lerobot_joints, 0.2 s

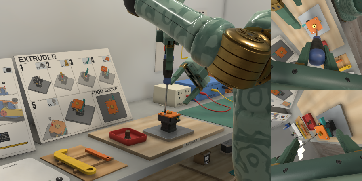R joints 73 58 -68 108 -90 61 41, 501 -143 148, 15 75 -65, -27 -60 -75, 90. L joints 122 1 -100 76 -100 105 -95, 484 -48 252, 1 0 -100, -72 69 -1, 29. Torso joints 289. Base. Camera -304 951 450, 66 -71 -22, -73 -69 4
{"right_j1.pos": 72.6, "right_j2.pos": 57.6, "right_j3.pos": -67.9, "right_j4.pos": 108.0, "right_j5.pos": -90.1, "right_j6.pos": 61.0, "right_j7.pos": 41.1, "right_grip.pos": 82, "left_j1.pos": 121.7, "left_j2.pos": 1.1, "left_j3.pos": -99.6, "left_j4.pos": 75.8, "left_j5.pos": -99.6, "left_j6.pos": 105.2, "left_j7.pos": -94.6, "left_grip.pos": 26, "t1.pos": 289.3, "forward.pos": 0.0, "left.pos": 0.0, "turn_left.pos": 0.0}

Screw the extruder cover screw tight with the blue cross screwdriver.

{"right_j1.pos": 72.6, "right_j2.pos": 57.6, "right_j3.pos": -67.9, "right_j4.pos": 107.9, "right_j5.pos": -90.0, "right_j6.pos": 61.0, "right_j7.pos": 41.0, "right_grip.pos": 82, "left_j1.pos": 122.3, "left_j2.pos": 0.6, "left_j3.pos": -100.8, "left_j4.pos": 75.3, "left_j5.pos": -98.3, "left_j6.pos": 104.6, "left_j7.pos": -117.8, "left_grip.pos": 0, "t1.pos": 289.2, "forward.pos": 0.0, "left.pos": -0.1, "turn_left.pos": 0.0}
